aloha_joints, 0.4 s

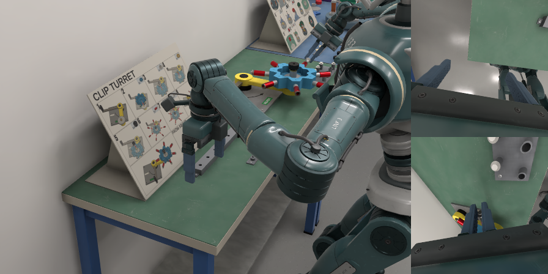R joints 62 96 -77 92 -60 51 64, 423 -510 98, 45 33 -83, -86 -7 -50, 10. L joints 112 98 -99 125 -85 101 -152, 301 418 181, 1 0 -100, 0 -100 0, 110. Torso joints 412. Base. Camera -200 1233 798, 45 -74 -50, -85 -53 1
[1.954, 1.703, -1.736, 2.182, -1.489, 1.767, -2.650, 1.00, 1.073, 1.674, -1.340, 1.604, -1.041, 0.888, 1.112, 0.09, 0.412, 0.000, 0.000, 0.000]

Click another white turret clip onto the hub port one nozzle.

[1.954, 1.704, -1.736, 2.182, -1.489, 1.767, -2.650, 1.00, 1.058, 1.678, -1.343, 1.655, -1.066, 0.849, 1.153, 0.00, 0.412, 0.000, 0.000, 0.000]
